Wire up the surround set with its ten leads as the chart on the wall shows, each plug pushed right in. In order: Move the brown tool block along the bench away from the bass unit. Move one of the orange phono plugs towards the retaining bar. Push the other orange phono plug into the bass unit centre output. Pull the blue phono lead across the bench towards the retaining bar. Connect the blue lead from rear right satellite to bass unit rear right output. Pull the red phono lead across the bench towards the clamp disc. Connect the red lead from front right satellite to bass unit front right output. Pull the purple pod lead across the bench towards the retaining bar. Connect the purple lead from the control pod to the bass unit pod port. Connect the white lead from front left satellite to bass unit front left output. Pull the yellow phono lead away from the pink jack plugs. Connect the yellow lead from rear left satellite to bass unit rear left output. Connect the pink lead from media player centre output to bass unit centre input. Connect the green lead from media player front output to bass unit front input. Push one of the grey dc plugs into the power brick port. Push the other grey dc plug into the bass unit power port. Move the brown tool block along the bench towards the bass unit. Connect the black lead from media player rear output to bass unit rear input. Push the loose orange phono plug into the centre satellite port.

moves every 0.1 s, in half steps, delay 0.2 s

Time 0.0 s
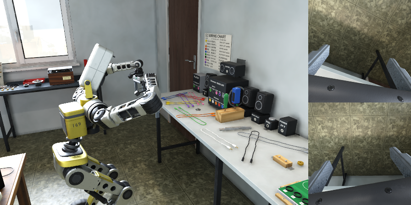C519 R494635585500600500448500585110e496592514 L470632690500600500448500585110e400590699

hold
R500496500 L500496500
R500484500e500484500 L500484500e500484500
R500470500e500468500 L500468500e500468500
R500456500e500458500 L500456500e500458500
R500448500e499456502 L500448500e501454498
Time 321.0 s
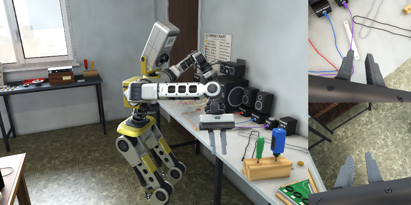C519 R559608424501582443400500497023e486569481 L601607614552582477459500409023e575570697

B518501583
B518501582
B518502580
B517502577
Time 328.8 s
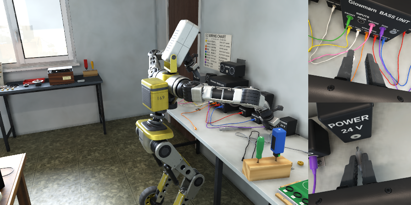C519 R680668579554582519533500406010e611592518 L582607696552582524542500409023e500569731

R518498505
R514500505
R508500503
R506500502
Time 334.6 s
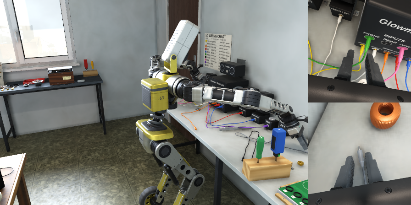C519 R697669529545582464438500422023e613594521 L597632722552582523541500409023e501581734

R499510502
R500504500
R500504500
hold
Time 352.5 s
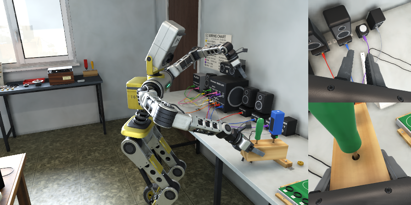C519 R620651502582555511514500401070e510593475 L643592623555582484472500404023e575563692

R516484589500494493500e536520515
R515486591501494491500e542518520
R515486591503494492500e543518522 Le497496501
R513486590502494494500e545520526
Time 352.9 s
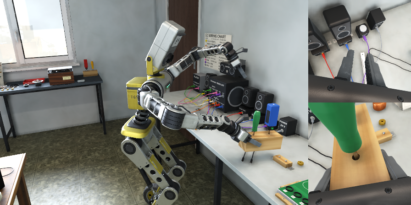C519 R624650521583555514517500401070e518597478 L643592623555582484472500404023e575563692

R513486587502494494500e547518530
R512490588501494496500e548516533
R511488590501494496500e550516540
R508488591502494494500e546518539
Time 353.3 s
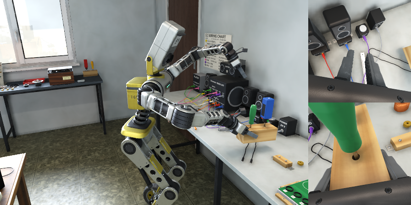C519 R627649541582554518521500402070e529599483 L643592623555582484472500404023e575563692

R505490584502494494500e541518538
R502494550e525512524
R501490516e509506511
Re497504498
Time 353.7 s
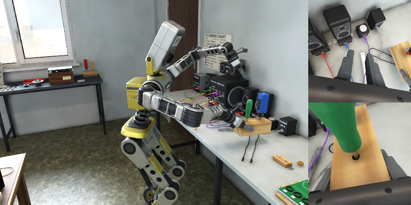C519 R629648560582554521525500403070e540602492 L643593624555582484472500404023e575563692

hold
R498494506
R500492539
R500494573501496496500
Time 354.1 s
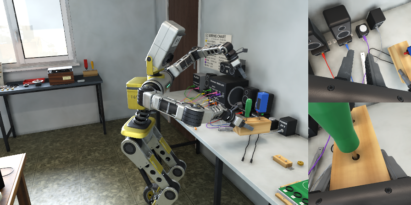C519 R629648560582554521525500403070e541602493 L643593623555582484472500404023e575563692

R498494591501494496500
R495494591502494494500e538512553
R493496590502494494500e538508558
R493496590e535510561
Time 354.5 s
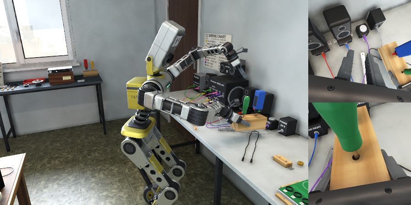C519 R629648576581554523527500404070e547604501 L643592624555582484472500404023e575563692

R492498589501496496500e532516563
R492496589501494496500e528516565
R492496589502494497500
R489496590503494495500
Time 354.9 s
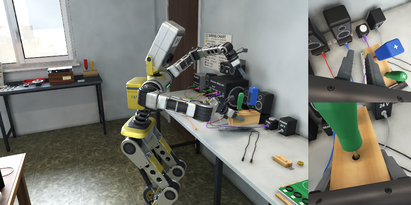C519 R628649595581553525530500405070e555606514 L643592624555582484472500404023e575563692

R489498590502494494500
R492496589502494494500
R492496589501494496500e512502577
R490498588501496496500
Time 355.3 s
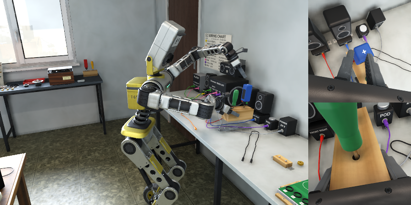C519 R627650615580553529534500406070e560609530 L643592623555582484472500404023e575563692

R489506582502496494500
R491520572503496495500 L498498499
R495538545
R495550521501498496500
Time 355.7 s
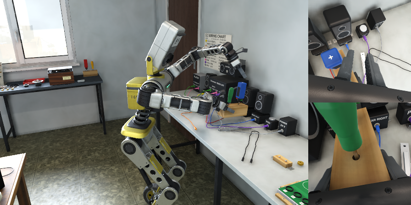C519 R625652634579553531537500407070e561611547 L643592624555582484472500404023e575563691

R498546503
R498534499
R498524499
R499520502500500500530
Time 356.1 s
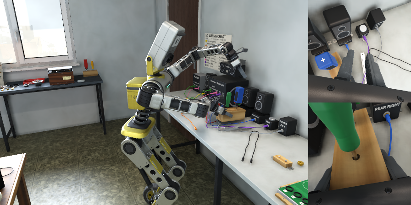C519 R625662639578553532538500407070e559617554 L643592623555582484472500404023e575563691

R500518500
R499514497
hold
R495502497
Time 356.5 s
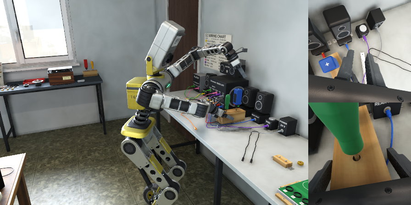C519 R625666639579552532538500407100e559618555 L643592623555582484472500404023e575563691

R474498489e507486483
R452494479e512470469
R439484472e512466462
R438470474e510468461
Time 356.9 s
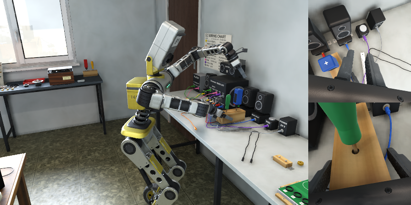C519 R621666637579553532538500408100e559617554 L643592623555582484472500404023e575563691

R447444478e510462465
R463424484e509454470
R480446491
R492482497
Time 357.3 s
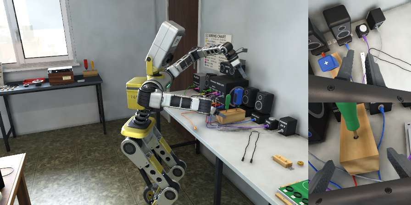C519 R609656632579553532538500408100e562609546 L643592623555582484472500404023e575563691

hold
hold
R497492466499516504494 L497504498500506500500
R492484431498532506489 L495508497500512500500
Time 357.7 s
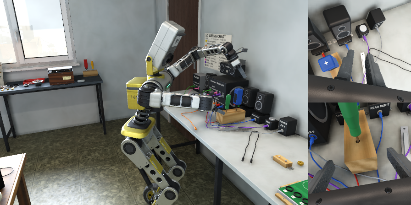C519 R607652631579553532538500407100e562605544 L643592623555582484472500404023e575563691

R489482417498536506500 L495510497500512500500
R488484419499536509494e499486473 L492510497500514500500
R489484417499538509500 L492510497500514500500
R491482418500538507494e499482477 L492510497500514500500
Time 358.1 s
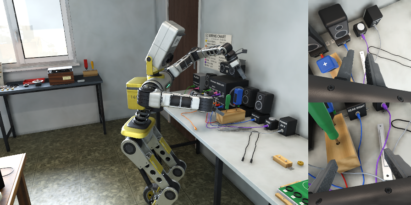C519 R605649617581557514517500402083e562605539 L642594623553582480464500407023e575564693

R489482417500538507500e499474477 L493512495500514500500
R489482417499538509494e499458480 L495512497498514499500
R488484419500538507500e498444479 L495510497500514500500e498506506
R488484419502538508494e496444478 L493510495500514500500e498508506
